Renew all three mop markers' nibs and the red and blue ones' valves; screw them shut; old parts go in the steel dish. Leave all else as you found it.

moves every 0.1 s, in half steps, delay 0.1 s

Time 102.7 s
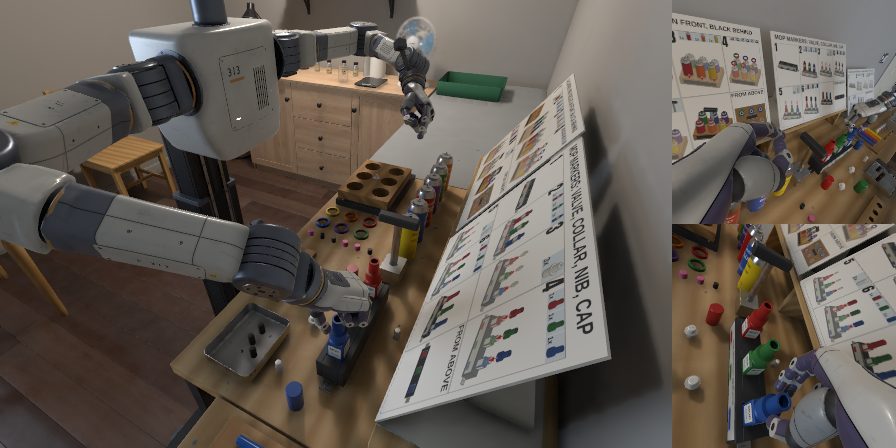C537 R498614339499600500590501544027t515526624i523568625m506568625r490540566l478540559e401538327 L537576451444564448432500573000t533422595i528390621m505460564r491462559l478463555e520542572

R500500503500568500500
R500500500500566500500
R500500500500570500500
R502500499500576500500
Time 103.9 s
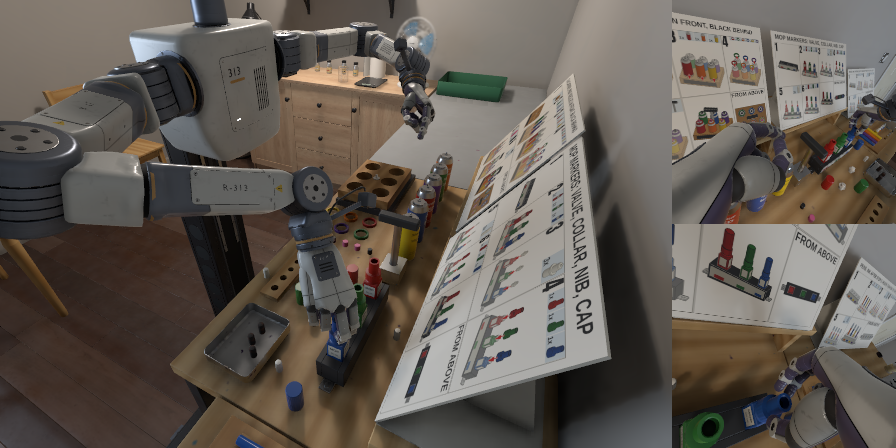C537 R498614339501600500525500403027t515526624i523568625m506568625r490540566l478540559e420539327 L537576451444564448432500574000t533422595i528390621m505460564r491462559l478463555e520543572

R498500501500620503500
R500502503501610502500t500504500i500495500m500496500e572520523
R501502502501594502500e558504520
R501500502501566502500t500504500i500495500m500496500e541488517 Le500502500
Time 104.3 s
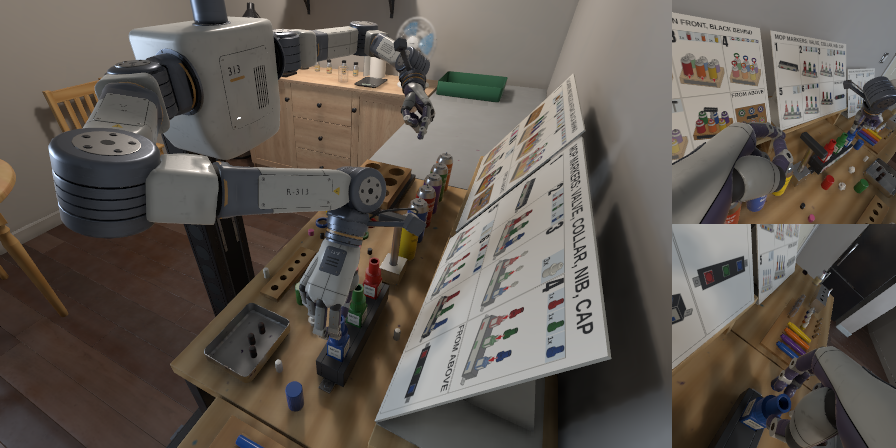C537 R498614339501600500449500414025t515527624i523567626m506567625r490540566l478540559e437543332 L537576451444564448432500574000t533422595i528390621m505460564r491462559l478463555e520542572

R500498500501532502500t500504500i500495500m500496500
Ri500495500m500496500e511486505
Rt500501500i500494500m500495500
Rt500503499i500498499m500499499
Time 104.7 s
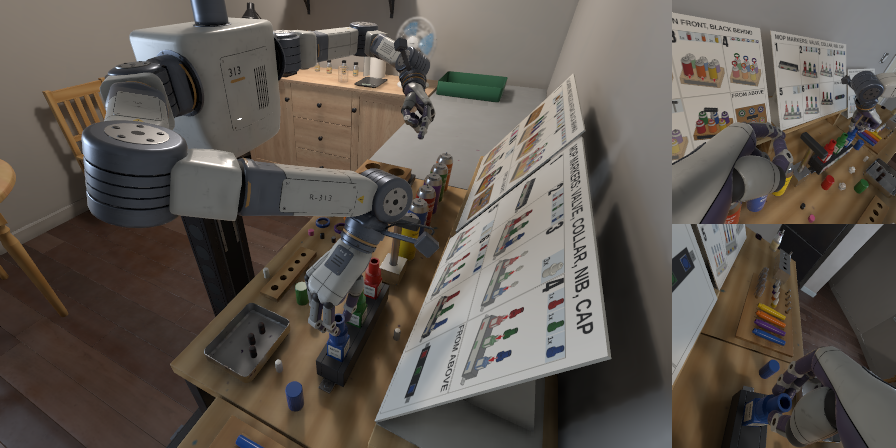C537 R498614339500600500426500432016t515530625i524561626m506562625r490540566l478540559e442541334 L537576451444564448432500574000t533422595i528390621m505460564r491462559l478463555e520542572

Rt501510497i499496498m500497498r500500498l501500499
Rt502517494i499494497m499495497r500500497l501500497
Rt502518494i499492497m499494497r500500497
R498500501500492500500t501516495m500493497r500500497l501500498
